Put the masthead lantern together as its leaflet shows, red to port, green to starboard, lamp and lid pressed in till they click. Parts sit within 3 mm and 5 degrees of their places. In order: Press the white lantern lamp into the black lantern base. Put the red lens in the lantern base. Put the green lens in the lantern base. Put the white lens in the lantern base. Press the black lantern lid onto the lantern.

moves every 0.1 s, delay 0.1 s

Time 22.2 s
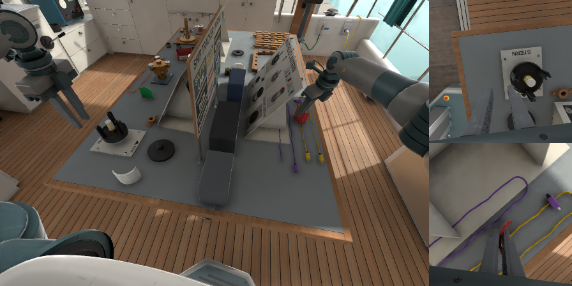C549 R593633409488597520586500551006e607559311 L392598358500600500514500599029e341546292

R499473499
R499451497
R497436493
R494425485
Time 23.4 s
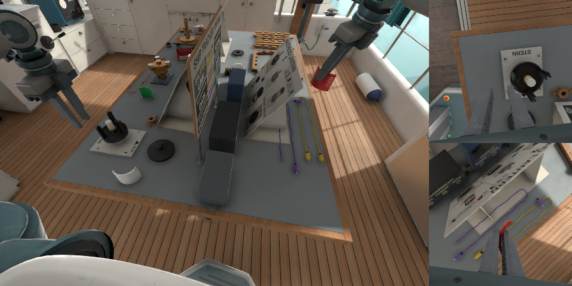C549 R585575389488597522586499551006e623527298 L392598358500600500514500599029e341546292

R479425460
R476426461
R473427462
R469428463
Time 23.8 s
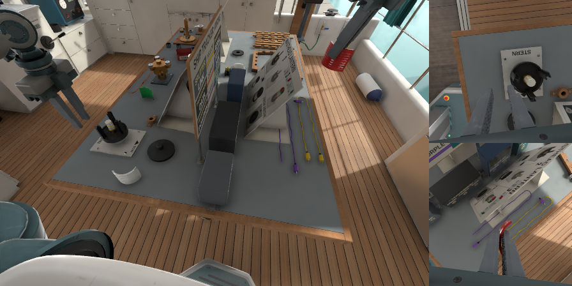C549 R578551377488597521586499551006e625514292 L392598358500600500514500599029e341546292

R466428465
R462431467
R460435470
R462443474
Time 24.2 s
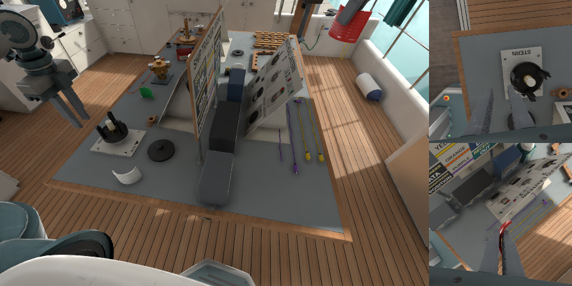C549 R568528366488597521586499551006e620501289 L392598358500600500514500599029e341546292

R466452479e474467496
R472465484
R480475489e484478494
R488486493e490486495
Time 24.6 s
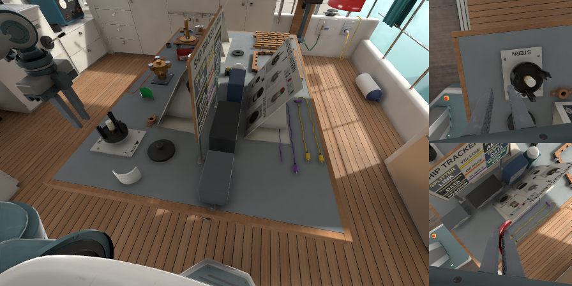C549 R557513359488597521586500551006e612490288 L393598359500600500514500599029e342546292

R494492496
hold
hold
hold
hold
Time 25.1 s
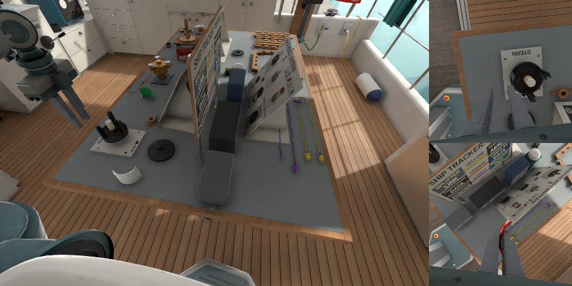C549 R555510358488597521586500551006e609486286 L392598359500600500514500599029e342546292

B500503500
B500508500
B500514500
B499520500
B499526499
